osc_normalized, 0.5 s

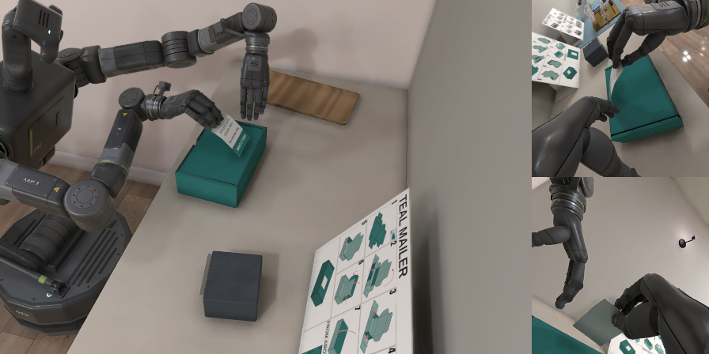R 632 78 969, 88 -2 -47, 47 -1 88, 0, tips 15 42 124, 21 53 125, 5 52 125, -12 52 121, -28 50 109. L 669 221 941, -6 10 -99, -23 97 11, 96, tips 15 12 123, 21 -106 124, 4 -107 126, -13 -106 122, -28 -104 102. Base. Camera 979 -756 1674, -17 68 -71, 96 28 4

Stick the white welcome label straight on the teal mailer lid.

[-0.009, 0.002, -0.074, -0.098, 0.008, 0.033, 1.00, 0.000, 0.000, 0.000, 0.000, 0.000, 0.000, 0.000, 0.000, 0.000, 0.000, 0.000, 0.000, 0.000, 0.000, 0.000, -0.002, -0.007, -0.001, 0.000, 0.000, 0.000, -1.00, 0.000, 0.000, 0.000, 0.000, 0.000, 0.000, 0.000, 0.000, 0.000, 0.000, 0.000, 0.000, 0.000, 0.000, 0.000, 0.000, 0.000, 0.000]
